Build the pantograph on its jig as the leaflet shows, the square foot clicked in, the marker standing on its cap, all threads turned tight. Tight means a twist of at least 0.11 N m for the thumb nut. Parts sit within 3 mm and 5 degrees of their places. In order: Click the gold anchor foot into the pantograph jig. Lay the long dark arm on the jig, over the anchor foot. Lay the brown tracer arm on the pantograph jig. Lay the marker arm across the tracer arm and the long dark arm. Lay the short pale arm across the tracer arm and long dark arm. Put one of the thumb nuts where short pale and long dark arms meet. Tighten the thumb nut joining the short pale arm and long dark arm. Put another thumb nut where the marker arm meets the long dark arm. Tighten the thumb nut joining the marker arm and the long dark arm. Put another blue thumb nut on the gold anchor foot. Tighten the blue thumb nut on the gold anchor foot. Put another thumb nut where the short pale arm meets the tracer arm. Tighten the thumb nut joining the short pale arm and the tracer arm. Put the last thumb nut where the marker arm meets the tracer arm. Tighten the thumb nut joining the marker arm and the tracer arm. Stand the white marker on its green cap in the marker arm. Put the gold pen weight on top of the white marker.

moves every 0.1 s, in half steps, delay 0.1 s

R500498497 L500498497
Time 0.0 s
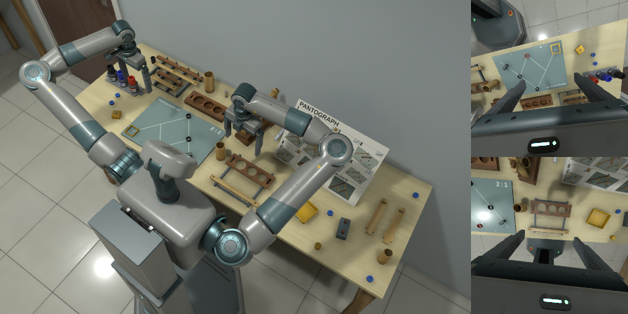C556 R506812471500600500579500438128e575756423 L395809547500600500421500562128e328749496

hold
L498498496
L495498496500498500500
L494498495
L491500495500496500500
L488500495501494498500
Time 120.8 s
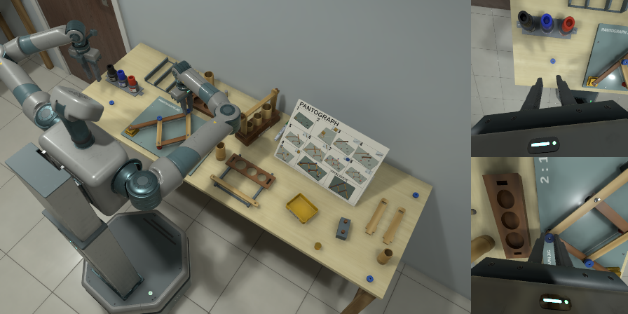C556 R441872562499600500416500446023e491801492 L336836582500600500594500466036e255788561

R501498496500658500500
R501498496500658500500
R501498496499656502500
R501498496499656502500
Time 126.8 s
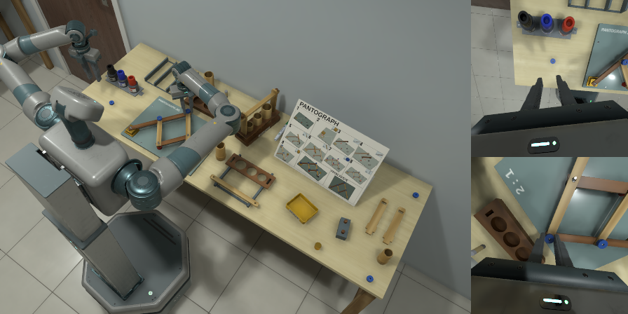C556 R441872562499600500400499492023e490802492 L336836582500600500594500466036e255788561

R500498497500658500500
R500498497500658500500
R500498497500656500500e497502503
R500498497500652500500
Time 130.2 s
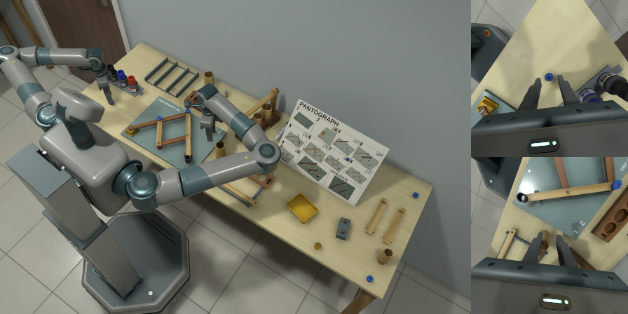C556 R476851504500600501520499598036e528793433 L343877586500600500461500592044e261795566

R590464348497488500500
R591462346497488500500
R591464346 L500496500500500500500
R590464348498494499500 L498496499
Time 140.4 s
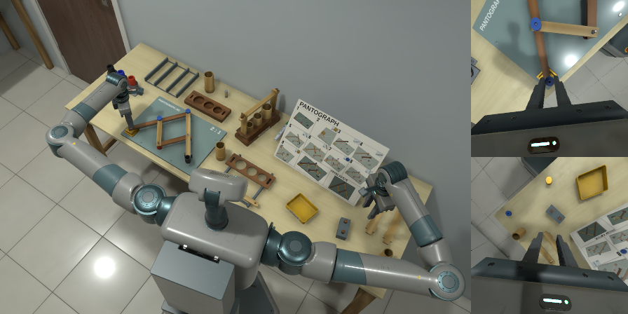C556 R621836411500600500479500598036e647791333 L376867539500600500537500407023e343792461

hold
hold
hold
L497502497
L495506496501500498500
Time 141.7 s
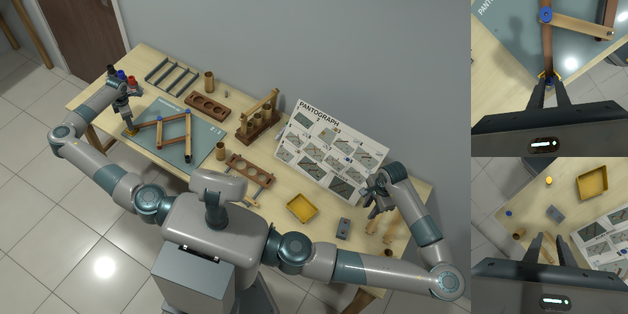C556 R621836411500600500479500598036e647791333 L375872539500600500542500409023e343793461

L498504499500548500500
L498504499500594500500
L498504499500636500500
L498504499500650500500
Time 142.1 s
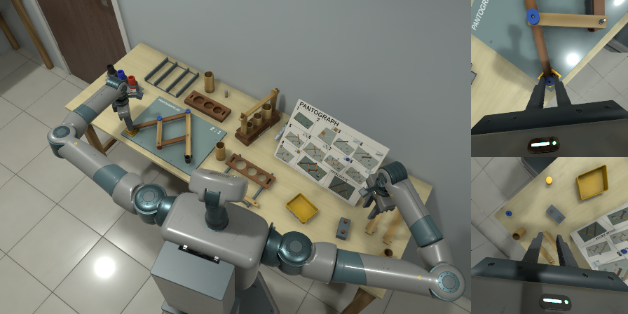C556 R622836411500600500479500598036e647791333 L375872539500600500506500400023e343794461

L498504499500656500500e502498504
L498504499500658500500
L498504499499658502500
L498502499499658502500
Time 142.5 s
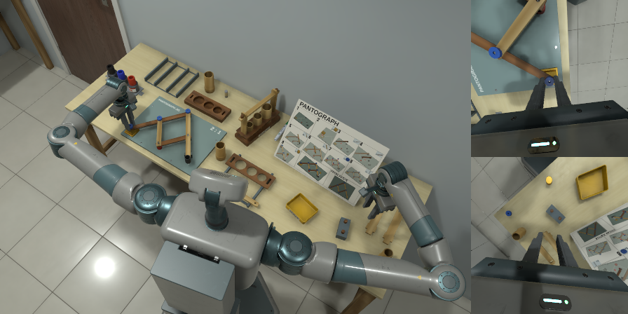C556 R622836411500600500479500598036e647790333 L375872539500600500429500429023e343794461

L498502499499658502500
Re500502503 L498502499499658502500e503498505
L498502499499660502500
L498502499499660502500
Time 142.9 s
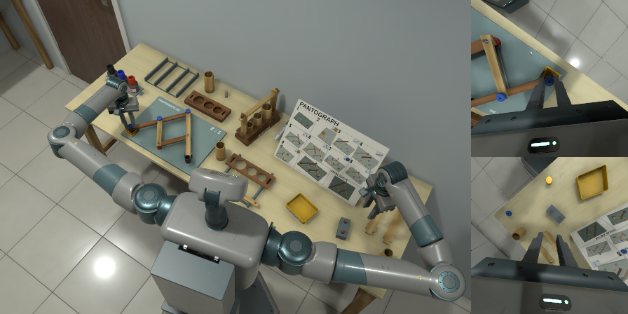C556 R621836411500600500479500598036e647790333 L375872539500600500400500507023e343794461

L498502499499660502500
L498502499499658502500
L498502499499658502500e502498504
L498502499500658503500
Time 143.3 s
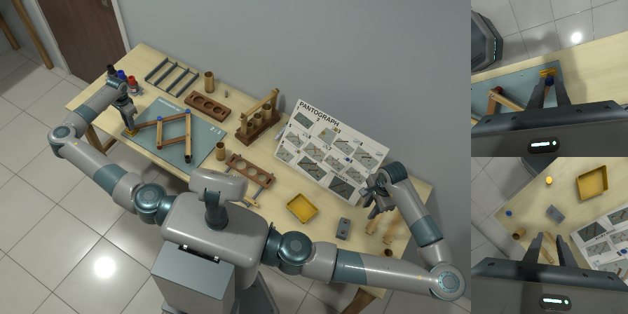C556 R621836411500600500479500598036e647790333 L375872539500600500440500580023e344794461

L500502500500658503500
L500502500500658503500
L500502500499658502500
Re500502503 L500500500500660500500e502498501
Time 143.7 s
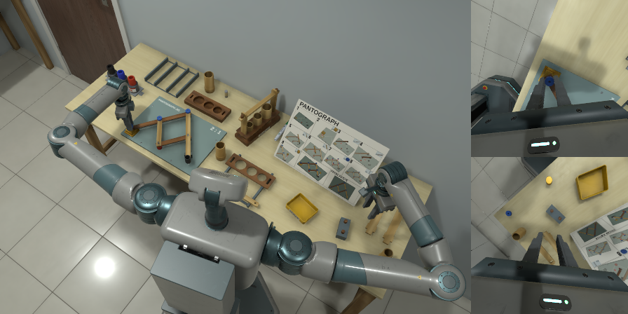C556 R621836411500600500479500598036e647790333 L375872539499600500520500598023e344794461

L500500500500656500500
L498500499500642500500
L498500499500624500500
L498500499500594500500
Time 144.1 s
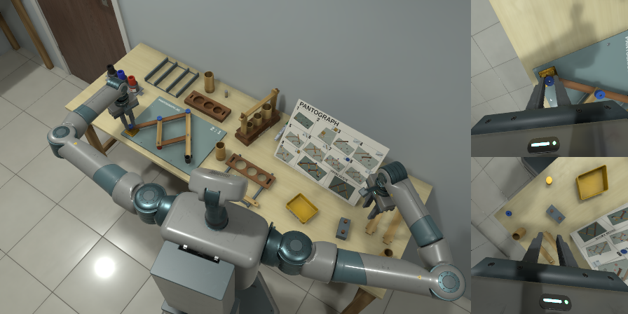C556 R621836411500600500479500598036e647790333 L375872539499600501584500554023e343794461

L498500499500566500511
L498500499500538500500
hold
hold
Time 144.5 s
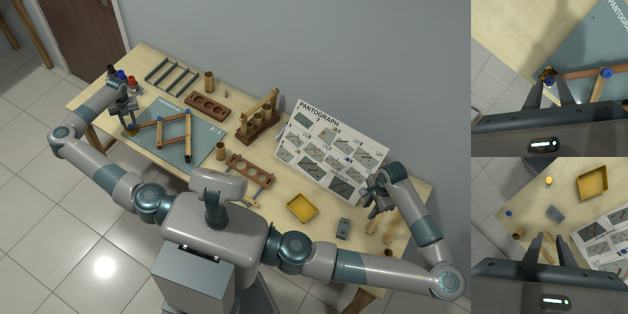C556 R621836411500600500479500598036e647790333 L375873539500600501596500528034e343794461

L501498498502494501500
L501498498502454501500
Re500502503 L501498498500406500500e503496505
L500498497500370500500
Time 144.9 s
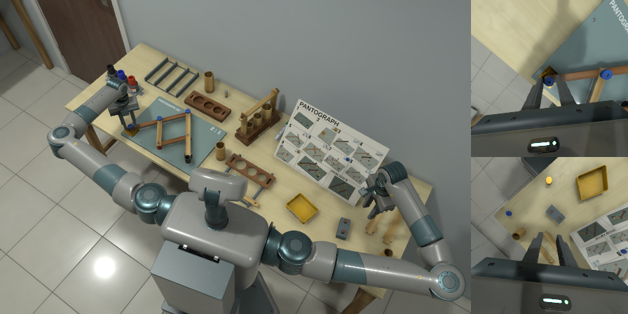C556 R621836411500600500479500598036e647790333 L375873539499600501589500545034e343794461

L500498497500352500500
L500498497500346500500
L500498497500344500500
Re500502503 L500498497503342500500e502496504
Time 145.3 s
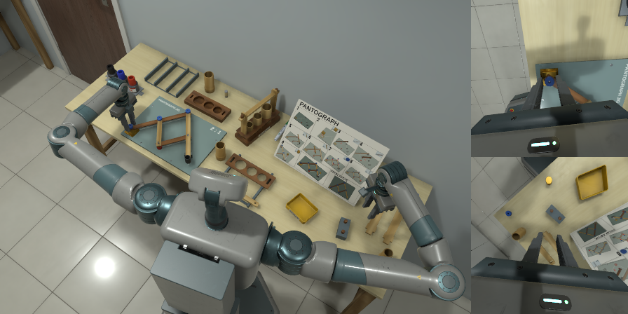C556 R621836411500600500479500598036e647791333 L375873539499600500529500596034e344794461

L501498498503342500500
L501498498503342500500
L500498497500344500500
L500498497500344500500
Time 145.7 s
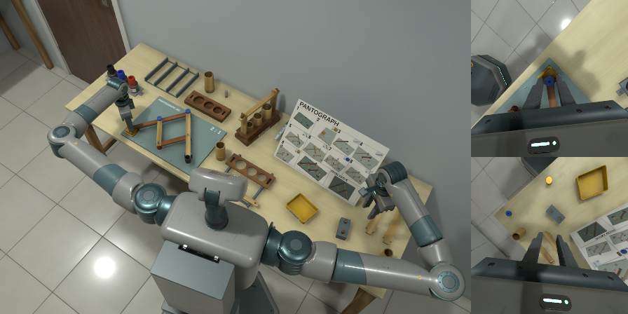C556 R621836411500600500479500598036e647791333 L375873539499600500446499584034e343794461

L500498497500344500500
Re500502503 L501498498501342498500e503496503
L500498500501342498500
L498498499501342498500
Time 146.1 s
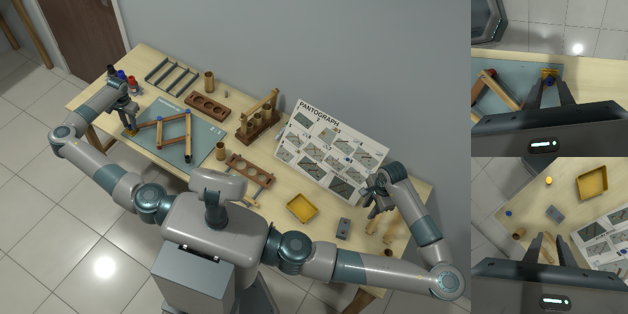C556 R621836411500600500479500598036e647791333 L375873539499600500401499515034e344794461

L500498497501344498500
L500498497500344500500
L500498497500344500500
L501498498500344500500e500498503
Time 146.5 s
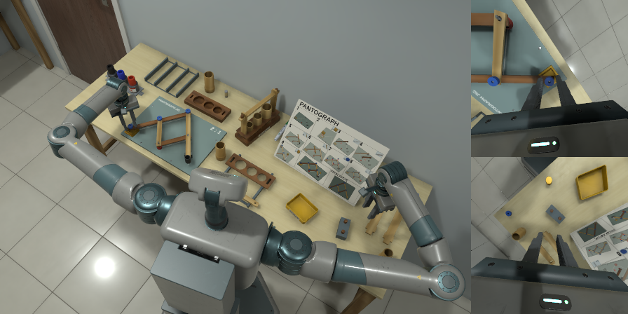C556 R621836411500600500479500598036e647791333 L375873539500600500424499436034e343794461

L501498498503344500500
L501498498503342500500
L498496499503342500500
Re500502503 L498498499501348498500e502496501
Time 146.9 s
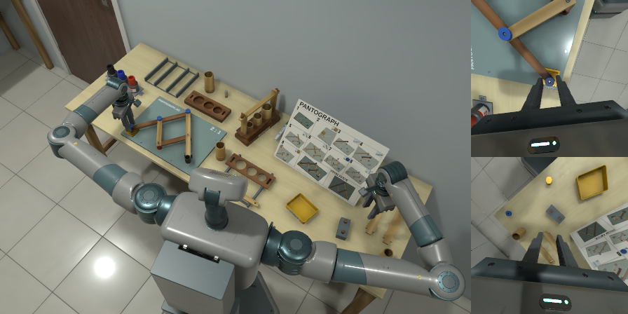C556 R621836411500600500479500598036e647791333 L375873539500600501498501400034e343794461

L498498499501386498500
L501498498500432500500
hold
hold
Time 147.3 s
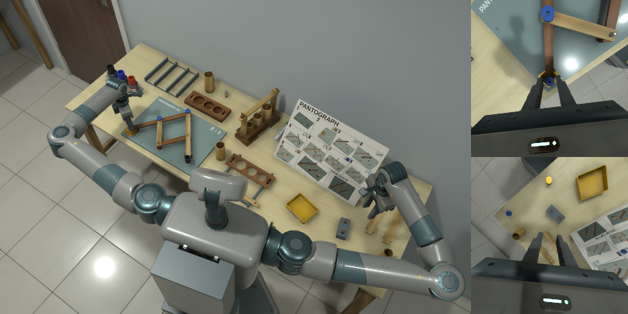C556 R621836411500600500479500598036e647791333 L375873539500600501546501411034e343793461

hold
hold
L498498499500500500478
hold
hold
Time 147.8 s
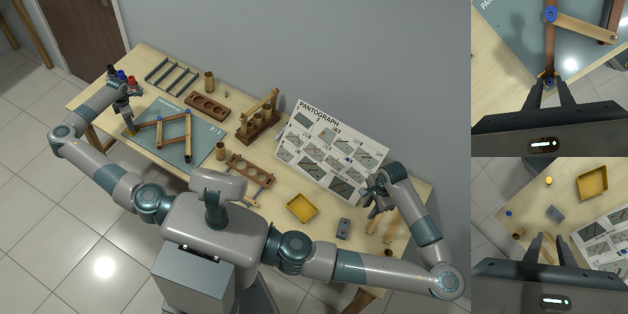C556 R621836411500600500479500598036e647791333 L375873539500600500547501412024e343793461

hold
L498498499500522500500
L498498499500566500500
L498498499500610500500
